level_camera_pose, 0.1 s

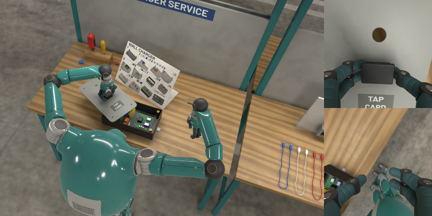R 274 1418 867, -1 100 1, 27 1 -96, 40, tips 0 -29 145, 12 27 146, -12 28 147. L -211 1584 1203, 1 100 0, 73 -1 68, 43, tips 0 29 145, 12 -31 146, -12 -31 146. Base. Camera 1737, 6 81 58, 100 -8 0
R569854467499600501527501404040t500500500i500500500m500500500 L447896551501600500573499568043t500500500i500500500m500500500 B500500500

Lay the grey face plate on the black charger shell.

Rt500500499 L459896544500600500560500580028t500457477i500537485m500537485
